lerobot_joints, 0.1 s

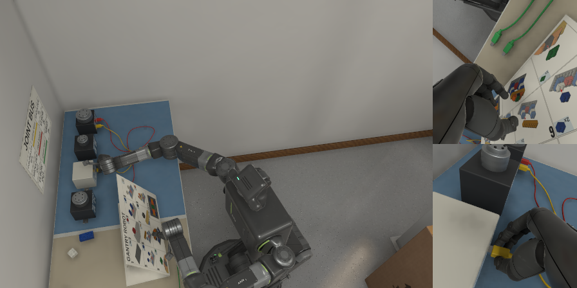R joints 74 59 -72 58 -142 80 -62, 553 -658 39, 35 -13 -93, -30 -95 2, 11, tips 14 31 124, 24 56 126, 6 58 126, -10 43 56, -22 42 51. L joints 105 10 -92 102 -81 64 67, 402 -132 153, 57 -55 -61, 70 -6 71, 18, tips 15 -24 124, 16 -70 125, 7 -43 74, -10 -40 66, -22 -39 59. Torso joints 277. Base. Camera 489 536 1652, -28 -54 -79, -90 42 3
{"right_j1.pos": 74.1, "right_j2.pos": 58.9, "right_j3.pos": -72.4, "right_j4.pos": 57.5, "right_j5.pos": -142.1, "right_j6.pos": 79.6, "right_j7.pos": -62.0, "right_grip.pos": 12, "right_thumb_x.pos": 13.6, "right_thumb_y.pos": 31.2, "right_thumb_z.pos": 124.1, "right_index_x.pos": 23.9, "right_index_y.pos": 56.3, "right_index_z.pos": 126.0, "right_middle_x.pos": 6.1, "right_middle_y.pos": 58.3, "right_middle_z.pos": 125.6, "right_ring_x.pos": -10.3, "right_ring_y.pos": 43.3, "right_ring_z.pos": 56.0, "right_little_x.pos": -22.0, "right_little_y.pos": 42.1, "right_little_z.pos": 50.6, "left_j1.pos": 105.0, "left_j2.pos": 10.3, "left_j3.pos": -92.2, "left_j4.pos": 101.9, "left_j5.pos": -81.2, "left_j6.pos": 63.7, "left_j7.pos": 67.3, "left_grip.pos": 18, "left_thumb_x.pos": 15.2, "left_thumb_y.pos": -23.9, "left_thumb_z.pos": 124.3, "left_index_x.pos": 15.6, "left_index_y.pos": -70.0, "left_index_z.pos": 125.3, "left_middle_x.pos": 6.7, "left_middle_y.pos": -43.0, "left_middle_z.pos": 73.6, "left_ring_x.pos": -9.9, "left_ring_y.pos": -39.8, "left_ring_z.pos": 65.9, "left_little_x.pos": -21.5, "left_little_y.pos": -39.4, "left_little_z.pos": 59.2, "t1.pos": 277.0, "forward.pos": 0.0, "left.pos": 0.0, "turn_left.pos": 0.0}

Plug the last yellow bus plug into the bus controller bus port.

{"right_j1.pos": 74.0, "right_j2.pos": 58.8, "right_j3.pos": -72.4, "right_j4.pos": 57.5, "right_j5.pos": -142.1, "right_j6.pos": 79.3, "right_j7.pos": -61.9, "right_grip.pos": 0, "right_thumb_x.pos": 18.1, "right_thumb_y.pos": 42.7, "right_thumb_z.pos": 121.1, "right_index_x.pos": 22.5, "right_index_y.pos": 49.3, "right_index_z.pos": 123.4, "right_middle_x.pos": 6.0, "right_middle_y.pos": 54.7, "right_middle_z.pos": 124.5, "right_ring_x.pos": -10.6, "right_ring_y.pos": 42.7, "right_ring_z.pos": 55.8, "right_little_x.pos": -21.4, "right_little_y.pos": 41.3, "right_little_z.pos": 51.0, "left_j1.pos": 105.0, "left_j2.pos": 10.3, "left_j3.pos": -92.2, "left_j4.pos": 101.9, "left_j5.pos": -81.2, "left_j6.pos": 63.7, "left_j7.pos": 67.2, "left_grip.pos": 18, "left_thumb_x.pos": 15.0, "left_thumb_y.pos": -24.0, "left_thumb_z.pos": 124.3, "left_index_x.pos": 15.5, "left_index_y.pos": -69.8, "left_index_z.pos": 125.3, "left_middle_x.pos": 6.6, "left_middle_y.pos": -43.1, "left_middle_z.pos": 73.8, "left_ring_x.pos": -9.9, "left_ring_y.pos": -39.7, "left_ring_z.pos": 66.3, "left_little_x.pos": -20.9, "left_little_y.pos": -39.7, "left_little_z.pos": 58.4, "t1.pos": 277.0, "forward.pos": 0.0, "left.pos": 0.0, "turn_left.pos": 0.0}
